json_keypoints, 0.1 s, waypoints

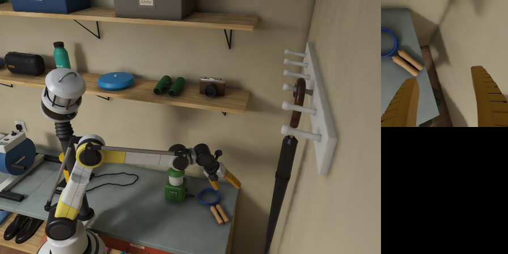R 672 370 302, 42 32 -85, 91 -12 40, 90. Camera 790 -698 1245, -24 83 -50, 96 28 0
{"arm": {"points": [621.7, 331.8, 404.0, 621.6, 376.3, 279.6, 721.9, 363.4, 323.9]}}

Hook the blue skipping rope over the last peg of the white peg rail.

{"arm": {"points": [610.7, 384.8, 366.7, 597.4, 404.5, 236.6, 701.1, 414.8, 275.0]}}
